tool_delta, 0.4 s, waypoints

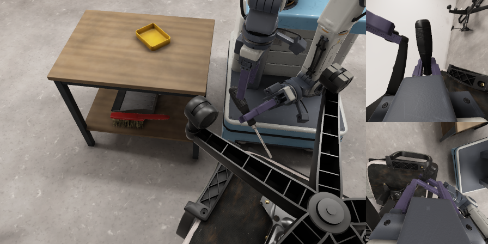R 150 521 484, 0 100 0, 51 0 86, 52. L 160 609 453, -84 1 -55, -27 87 42, 18. Camera 1288, -1 81 59, 100 1 0

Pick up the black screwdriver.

R491496490500500462500 L500501500500500500482
